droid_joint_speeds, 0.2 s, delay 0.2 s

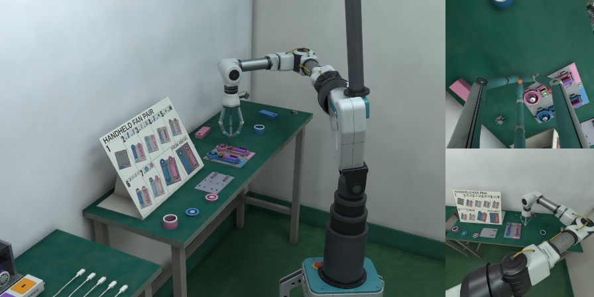R joints 65 88 -58 106 -92 90 109, 437 -450 44, 0 0 -100, 2 100 0, 7, tips 0 -9 198, 9 5 199, -8 5 199. Torso joints 244. Base. Camera 551 1823 1097, -3 -90 -44, -100 3 0

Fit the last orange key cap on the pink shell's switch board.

[0.12, -0.18, -0.08, 0.10, -0.03, 0.07, 0.26, 1.00, 0.000, 0.000, 0.000, 0.000, 0.000, 0.000, 0.000, 0.000, 0.000, 0.000, 0.000, 0.000, 0.00]
